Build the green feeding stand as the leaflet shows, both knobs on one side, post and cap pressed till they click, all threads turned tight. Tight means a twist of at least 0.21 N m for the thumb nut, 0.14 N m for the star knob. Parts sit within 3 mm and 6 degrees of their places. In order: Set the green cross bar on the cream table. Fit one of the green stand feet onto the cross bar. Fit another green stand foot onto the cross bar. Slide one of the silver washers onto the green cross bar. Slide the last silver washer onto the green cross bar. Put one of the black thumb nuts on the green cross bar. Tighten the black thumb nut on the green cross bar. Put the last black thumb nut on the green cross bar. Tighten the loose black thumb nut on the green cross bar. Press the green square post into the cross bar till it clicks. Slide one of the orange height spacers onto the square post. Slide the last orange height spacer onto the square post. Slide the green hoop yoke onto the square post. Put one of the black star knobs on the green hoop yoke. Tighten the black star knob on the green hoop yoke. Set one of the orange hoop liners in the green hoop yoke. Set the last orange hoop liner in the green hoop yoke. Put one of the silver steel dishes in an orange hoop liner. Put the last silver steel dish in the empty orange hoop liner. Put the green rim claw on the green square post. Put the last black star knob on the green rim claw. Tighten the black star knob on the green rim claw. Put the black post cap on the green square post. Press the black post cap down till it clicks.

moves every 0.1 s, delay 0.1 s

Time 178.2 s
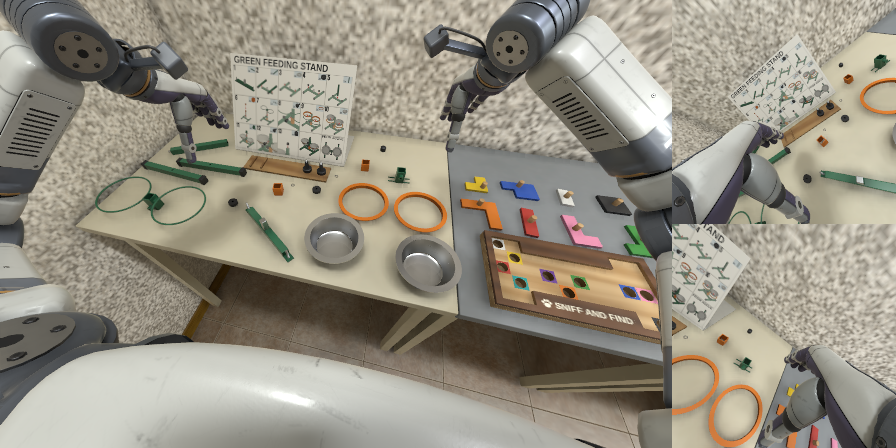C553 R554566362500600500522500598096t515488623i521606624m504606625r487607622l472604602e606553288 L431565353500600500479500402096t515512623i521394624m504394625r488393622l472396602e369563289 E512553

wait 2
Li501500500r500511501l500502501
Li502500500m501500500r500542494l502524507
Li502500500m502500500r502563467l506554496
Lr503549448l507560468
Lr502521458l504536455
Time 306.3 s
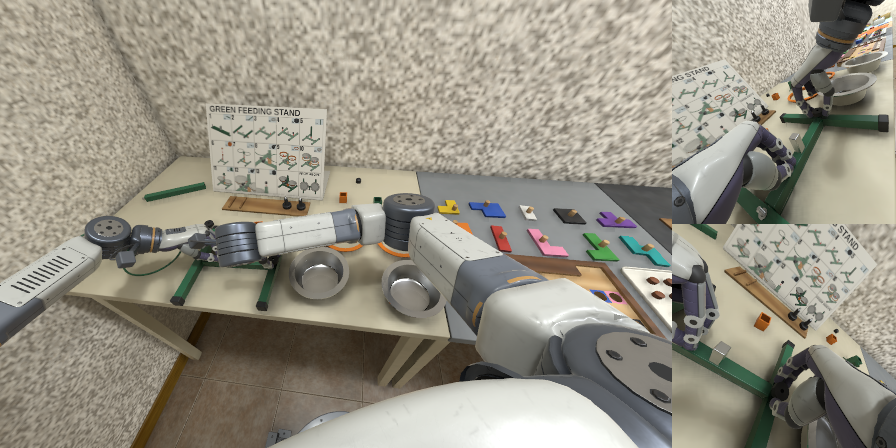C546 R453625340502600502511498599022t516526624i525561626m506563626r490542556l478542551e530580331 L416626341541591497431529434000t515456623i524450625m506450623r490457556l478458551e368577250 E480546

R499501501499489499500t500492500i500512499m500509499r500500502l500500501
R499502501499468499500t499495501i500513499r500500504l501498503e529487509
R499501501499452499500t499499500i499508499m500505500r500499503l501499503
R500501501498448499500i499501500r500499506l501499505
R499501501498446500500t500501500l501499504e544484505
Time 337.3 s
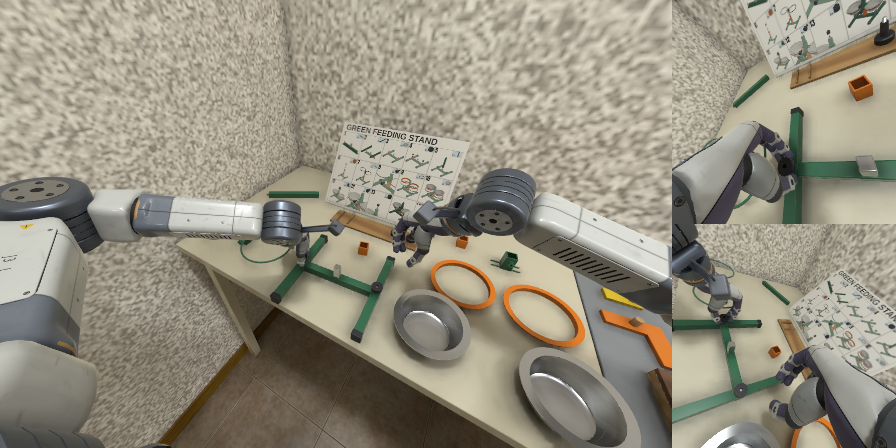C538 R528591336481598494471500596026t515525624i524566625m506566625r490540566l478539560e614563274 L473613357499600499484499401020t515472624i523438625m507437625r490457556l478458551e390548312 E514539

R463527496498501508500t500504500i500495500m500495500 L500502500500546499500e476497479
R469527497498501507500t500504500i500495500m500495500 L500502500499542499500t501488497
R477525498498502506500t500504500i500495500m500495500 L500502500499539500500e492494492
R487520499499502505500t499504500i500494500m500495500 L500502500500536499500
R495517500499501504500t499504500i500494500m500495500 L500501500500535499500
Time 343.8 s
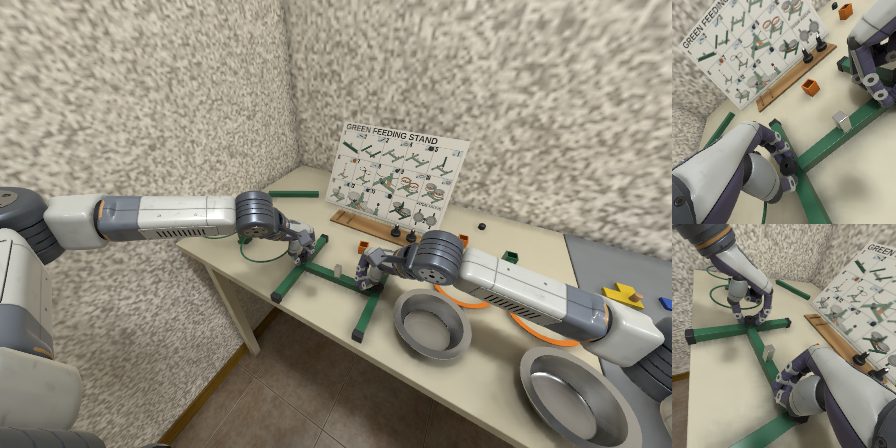C538 R511613335467594492473499596000t515540624i524550625m506548623r490541561l479540555e607579277 L473612357498600500437499423021t515473624i524437626m506438625r490460560l479461555e383548306 E514539

L500501500499536499500r500499497l500500498
L500501501499535500500
L500500501499535500500r500499498l500499498
L500500501499536499500e507516508
Re500503498 L500500501499542499500e513526512
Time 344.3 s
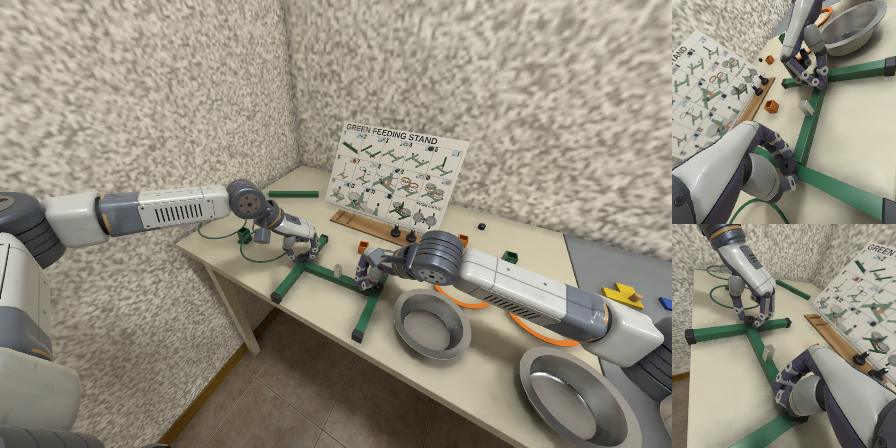C538 R511613335467594492473499596000t515540624i524550625m506548623r490541561l479540555e607579277 L473612357498600500402499479021t515473624i524437626m506438625r491459557l479460552e384552307 E514539

L499501500499548500500t499491497r499499499l500499499
L499501500498552500500
L499501500498554500500
L499501501498555500500e543502526
L499500501499555501500e545495524
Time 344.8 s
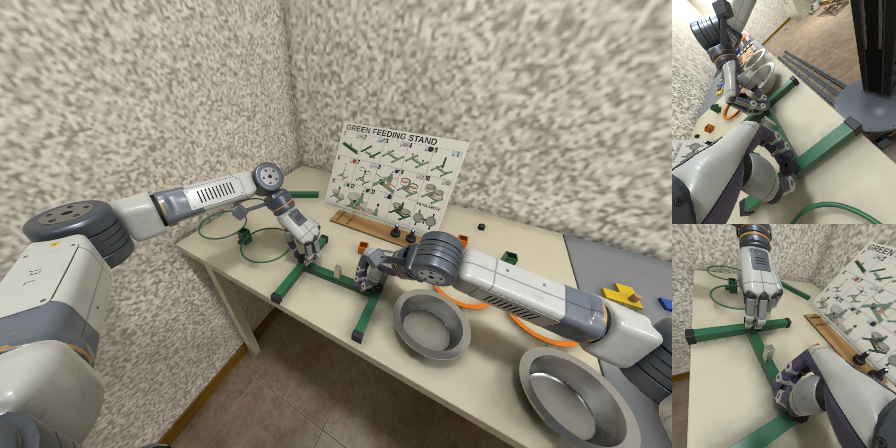C538 R511614335467594492473499596000t515540624i524550625m506548623r490541561l479540555e607579277 L473612356500600500427500568020t514472624i524437626m506438625r490458556l478459551e401559320 E514539

L499500501499555501500
Rt500503499 L498500501499555501500e545495518
Rm500501501e500500498 L498500501499555501500e541485514
Re500502499 L499500501499553501500e537473510
L499500501499536501500e523477505
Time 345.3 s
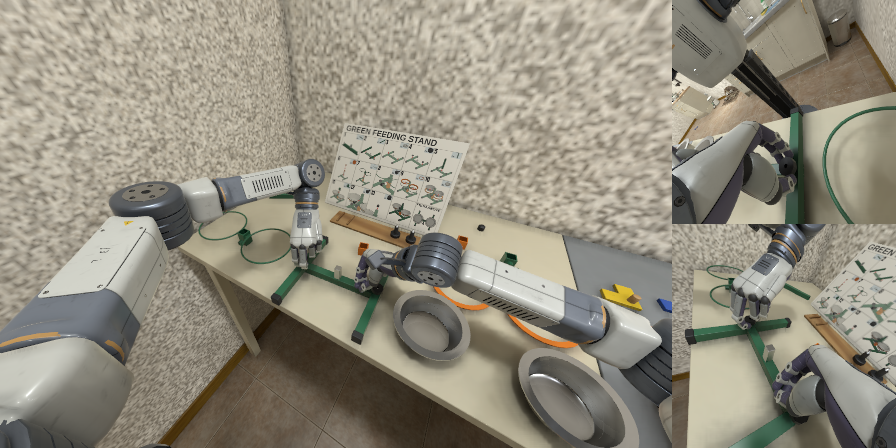C538 R511614335467594492473499596000t515540624i524550625m506548623r490541561l479540555e607579277 L473613356500600500520500598020t513473623i524438626m506438625r490458556l478459551e423553328 E514539

L499500502499515501500
L499500502500503501500
Rt500504499m500500501
Lt502492498i499505498m500505498r500499499
Lt501497499i500502499m500502499
L499500501500499501500t500501500i500499500m500499500r500501500
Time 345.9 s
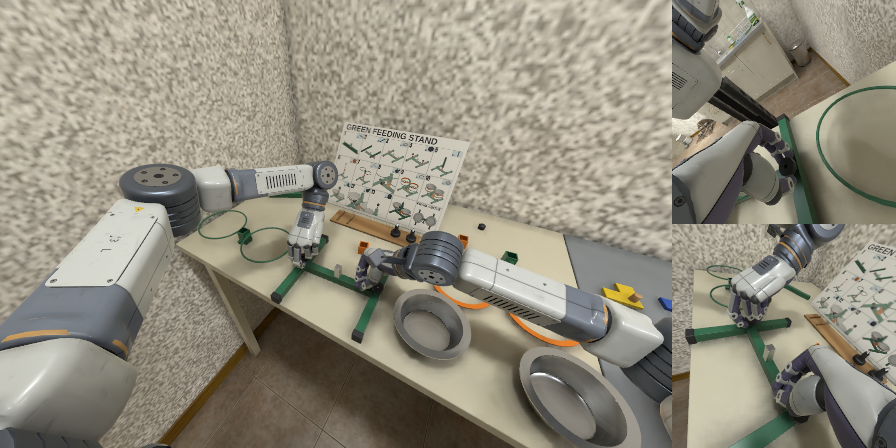C538 R511614335467594492473499596000t515541624i524550625m506548623r490541561l479540555e607579277 L473612356499600500533500594021t513473623i524438625m506438625r490457556l478459551e425550329 E514539

L499500501500498501500t500503500i500497500m500497500r500501501
L499500501500497501500t500504500i500495500m500495500
Rm500500502 L500500501500482500500t501507501i500490500m500490500r500501502l500500502
Re499503499 L501501501500463500500t502503501i500492500m500492500r500501506l500501503e481503496
L500501501500453500500m500496500r500501505l501502506
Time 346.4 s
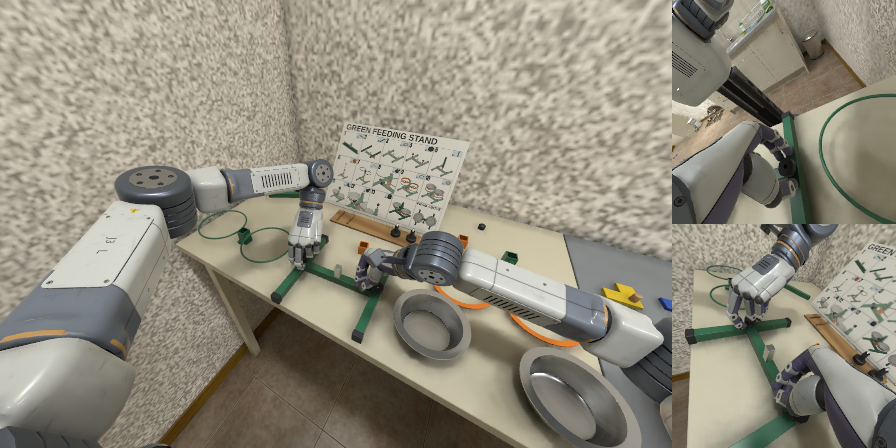C538 R511614335467594492473499596000t515541624i524550625m506548623r490541561l479540555e607579277 L472612356499600500505500600037t514480624i524428626m506428625r490459559l478459553e421551328 E514539

L500500501500451500500l500501504e465501489
L501500500500450500500r500500502l500500503
L501500500500450500500r500500502l500500502e459498482
L501500500501450500500r500500502
L500500501501450500500r500500502l501500501
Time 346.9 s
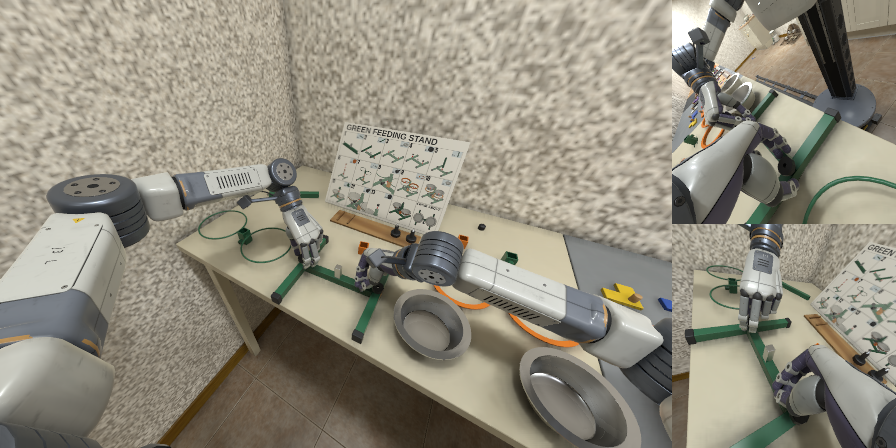C538 R511613335467594492473499596000t515541624i524550625m506548623r490541561l479540555e607579277 L473612356498600500422498563038t514479624i524427625m506427625r490460564l478460558e401550320 E514539

Rt500503499 L500499501501450499500r500500502l501500501e463492476
Rm500501502 L501500501501451499500
L501500500501455499500
L501500500500460500500e485482485
L501500501500463500500
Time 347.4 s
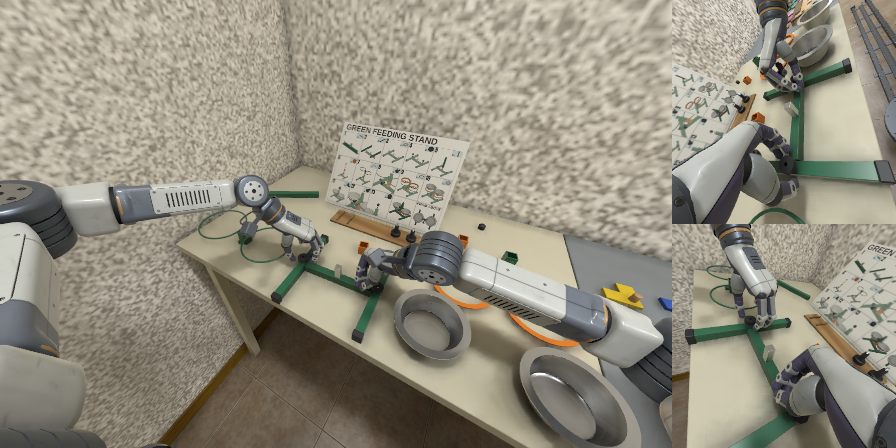C538 R511613335467594492473499596000t515540624i524550625m506548623r490541561l479540555e607579277 L473612357498600499402498481038t515479624i524427625m506427625r490460566l479461559e386544308 E514539

L501500501501466500500
L500501500500468500500
L500501500500469500500e497503498
L501501500500466500500e498516501
Rm500501501 L500501502501463500500e500524504
